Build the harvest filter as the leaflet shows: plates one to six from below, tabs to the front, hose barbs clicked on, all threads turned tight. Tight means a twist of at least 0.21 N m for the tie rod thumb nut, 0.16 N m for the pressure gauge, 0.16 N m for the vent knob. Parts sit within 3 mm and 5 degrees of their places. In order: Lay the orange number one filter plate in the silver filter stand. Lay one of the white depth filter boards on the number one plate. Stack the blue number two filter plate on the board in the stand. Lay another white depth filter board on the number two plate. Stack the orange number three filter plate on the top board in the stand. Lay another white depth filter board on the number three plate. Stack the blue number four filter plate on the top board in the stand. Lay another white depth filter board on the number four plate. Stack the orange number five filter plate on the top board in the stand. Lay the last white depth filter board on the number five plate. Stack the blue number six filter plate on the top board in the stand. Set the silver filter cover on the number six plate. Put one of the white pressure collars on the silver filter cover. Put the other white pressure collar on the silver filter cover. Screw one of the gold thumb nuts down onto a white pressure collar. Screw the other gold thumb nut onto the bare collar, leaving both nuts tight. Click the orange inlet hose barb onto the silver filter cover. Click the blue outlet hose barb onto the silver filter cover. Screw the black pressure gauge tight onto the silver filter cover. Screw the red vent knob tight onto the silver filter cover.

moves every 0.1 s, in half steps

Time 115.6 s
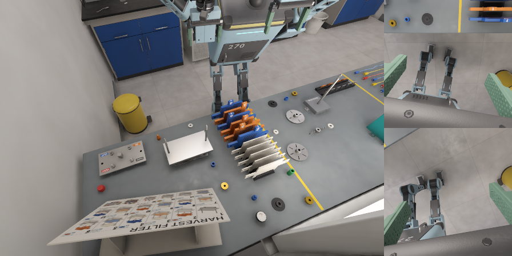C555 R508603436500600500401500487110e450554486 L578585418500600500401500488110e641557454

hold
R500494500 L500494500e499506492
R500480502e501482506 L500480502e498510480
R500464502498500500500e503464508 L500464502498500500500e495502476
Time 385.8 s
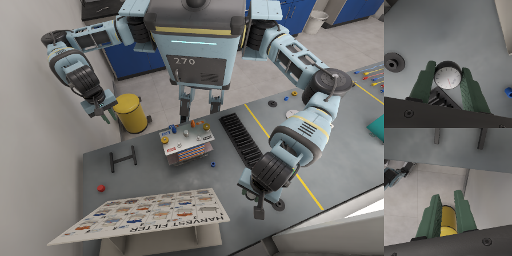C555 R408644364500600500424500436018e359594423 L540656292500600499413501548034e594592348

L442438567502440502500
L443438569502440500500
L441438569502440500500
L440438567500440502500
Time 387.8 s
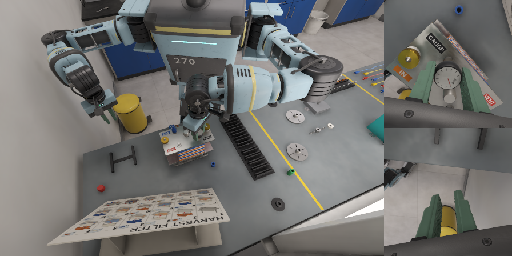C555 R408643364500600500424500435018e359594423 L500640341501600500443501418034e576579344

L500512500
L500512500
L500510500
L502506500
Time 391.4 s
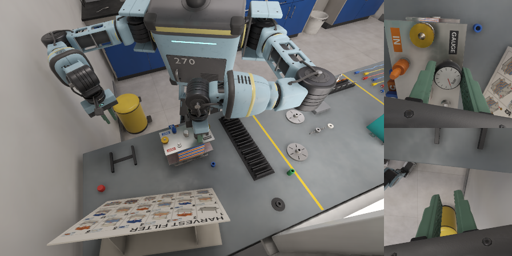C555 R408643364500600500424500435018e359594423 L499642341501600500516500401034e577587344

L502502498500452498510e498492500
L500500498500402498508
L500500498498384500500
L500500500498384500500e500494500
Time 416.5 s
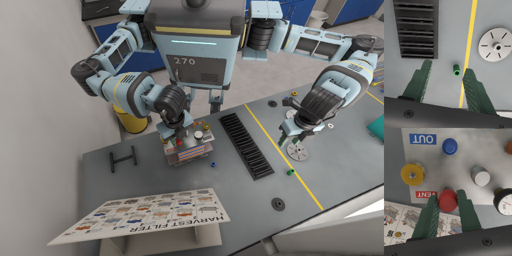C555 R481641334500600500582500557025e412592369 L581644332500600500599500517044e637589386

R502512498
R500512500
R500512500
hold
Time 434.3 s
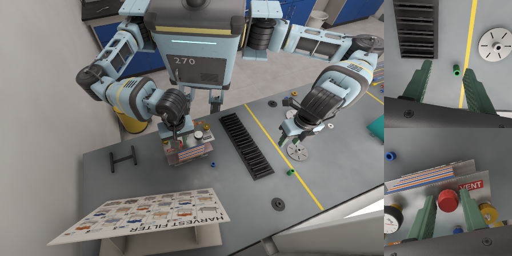C555 R481644334500600500409500458033e413598369 L581644332500600500599500517044e637589386

R500500500500388500500e498488498
R500500500500388500500
R500498500500388502500
R500498500500388502500
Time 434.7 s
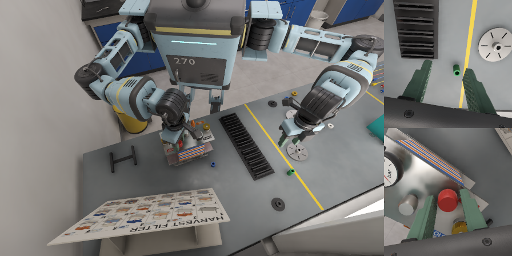C555 R481644334499600500472500404033e413596369 L581644332500600500599500517044e637589386

R500500500500388500500
R500502500500386500500e496492501
R500502500500386500500
R500500500500388500500
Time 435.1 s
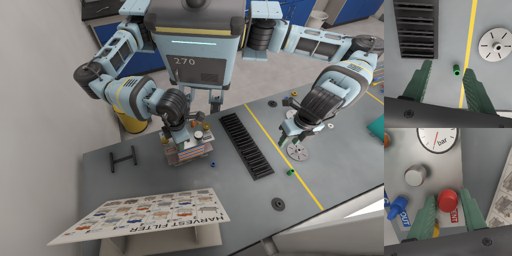C555 R481644334500600500555500417033e413595369 L581644332500600500599500517044e637589386

R500500500500388500500
R498500500500388500500e498492500
R498500500500396500500
R500498500500436500500
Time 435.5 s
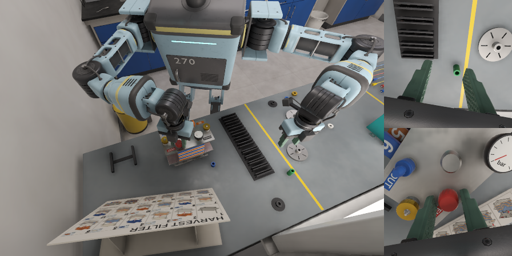C555 R481644334500600500598500479033e412594369 L581644332500600500599500517044e637589386

R502500500500478500500
R502500500500496500500
R500500500
hold
R500500500500500500466
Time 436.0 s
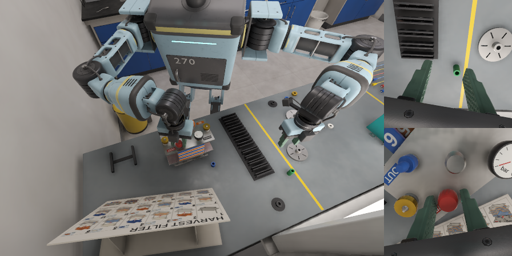C555 R481644334500600500599500484033e412594369 L581644332500600500599500517044e637589386

hold
hold
hold
R500500500500508500500
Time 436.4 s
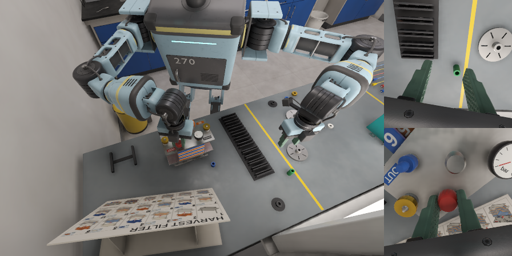C555 R481644334500600500599500483025e412594369 L581644332500600500599500517044e637589386

R500500500500544500500
R500500500500584500500
R500500500500600500500e500500500
R500500500500604500500
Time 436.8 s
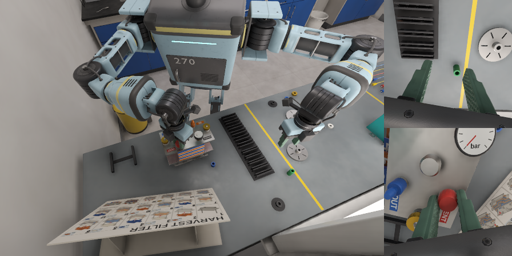C555 R481644334500600500571500429025e412595369 L581644332500600500599500517044e637589386

R500500500500604500500
R500500500500604500500
R500500500500604500500e500500500
R500500500498604500500
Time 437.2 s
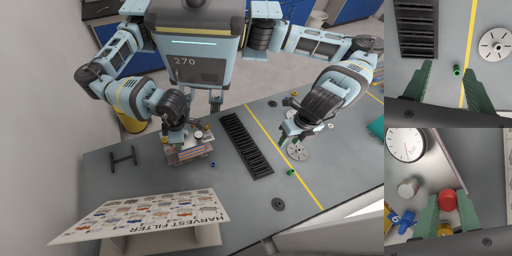C555 R481644334500600500499500400025e413596369 L581644332500600500599500517044e637589386

R500500500498604500500
R500500500500604500500
R500500500498604500500e500502500
R500500498498604500500
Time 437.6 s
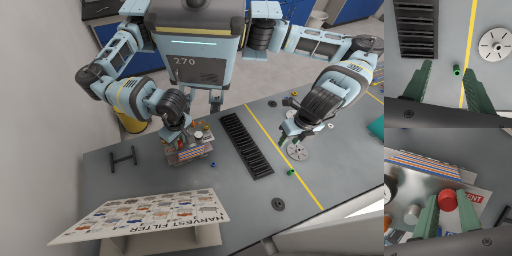C555 R481644334500600500428500430025e413597369 L581644332500600500599500517044e637589386

R500500498500604500500
R500500498500598500500e500502500
R500500498498560500500
R500500498498522500500
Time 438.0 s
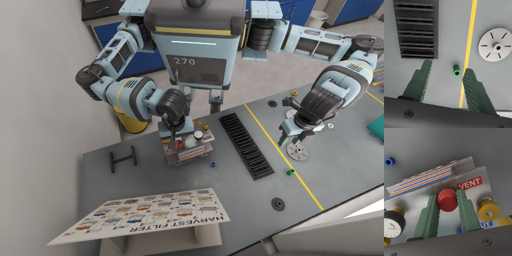C555 R481644334500600500402500478025e413598369 L581644332500600500599500517044e637589386

hold
hold
R500500500500502500510
hold
hold
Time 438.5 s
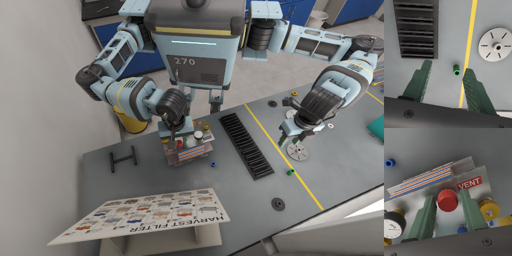C555 R481644334500600500402500479035e413598369 L581644332500600500599500517044e637589386

R500500500500502500500
R500496500
R498470498
R489448496
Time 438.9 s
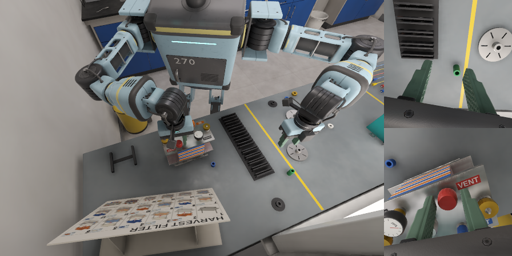C555 R481642334500600500402500480035e413596369 L581644332500600500599500517044e637589386

R455466487
R417500476
R400516471
R400520471
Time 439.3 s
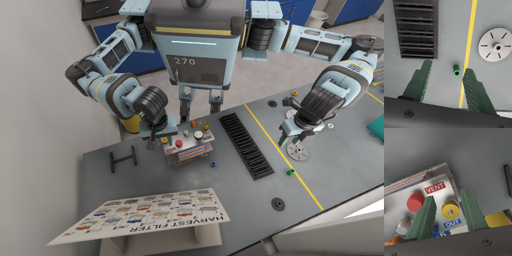C555 R465639329500600500402500480035e403595373 L581644332500600500599500517044e637589386

R402522472e444504530
R408522473500500500500e452502529
R423516475e464502525
R442514482
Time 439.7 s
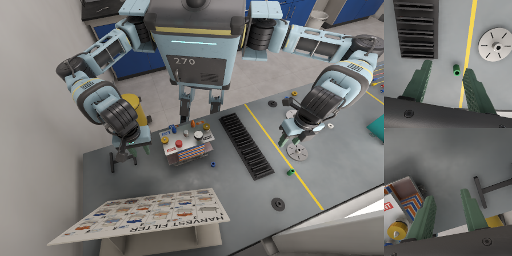C555 R446643324500600500402500480035e392596379 L581644332500600500599500517044e637589386

R468508491
hold
hold
hold
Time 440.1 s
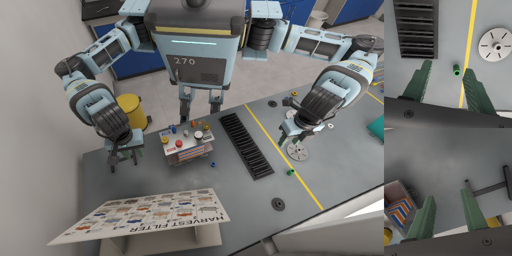C555 R441644323500600500402500480035e391597380 L581644332500600500599500517044e637589386

hold
hold
hold
hold
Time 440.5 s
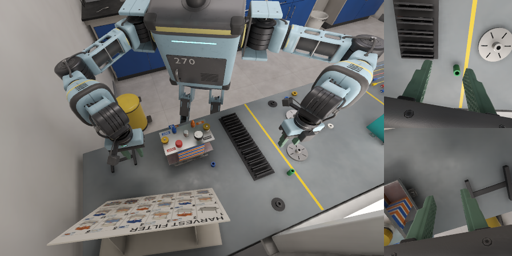C555 R442644323500600500402500480035e391597380 L581644332500600500599500517044e637589386

hold
hold
hold
hold
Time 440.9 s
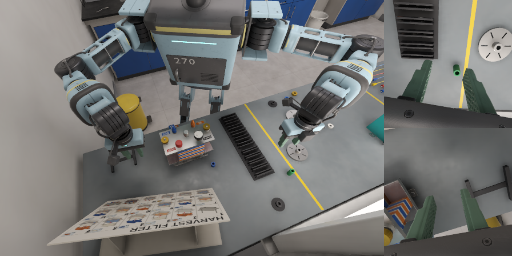C555 R442644323500600500402500480035e391597380 L581644332500600500599500517044e637589386

done
